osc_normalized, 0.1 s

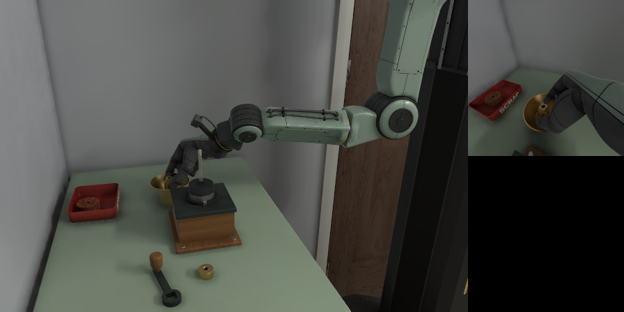R 597 -164 59, 61 3 -79, 5 -100 0, 19, tips 19 29 149, 20 83 150, 8 52 90, -14 48 80. Camera 704 761 504, -26 -89 -38, -96 28 0

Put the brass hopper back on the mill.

[0.000, 0.000, 0.000, 0.000, 0.000, 0.000, 0.77, 0.000, 0.000, 0.000, 0.007, -0.016, 0.001, 0.000, 0.000, 0.000, 0.000, 0.000, 0.000]
